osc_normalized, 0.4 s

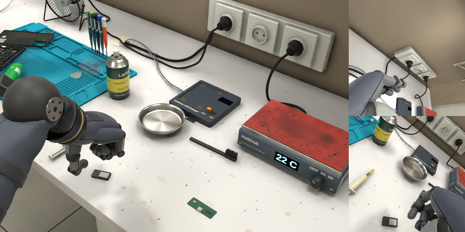R 481 -35 60, -4 3 -100, 66 75 0, 15, tips 17 26 107, 17 68 108, 6 43 74, -10 40 66, -21 39 60. L 441 392 240, 67 -75 2, -69 -60 41, 96, tips 15 12 123, 21 -106 124, 4 -106 125, -13 -107 122, -28 -104 102. Camera 564 -576 568, 8 79 -61, 100 -9 2

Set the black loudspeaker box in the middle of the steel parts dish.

[0.034, 0.114, -0.166, 0.000, 0.000, 0.000, 0.69, 0.000, 0.000, 0.000, 0.000, 0.000, 0.000, 0.000, 0.000, 0.000, 0.000, 0.000, 0.000, 0.000, 0.000, 0.000, 0.000, 0.000, 0.000, 0.000, 0.000, 0.000, -1.00, 0.000, 0.000, 0.000, 0.000, 0.000, 0.000, 0.000, 0.000, 0.000, 0.000, 0.000, 0.000, 0.000, 0.000, 0.000]
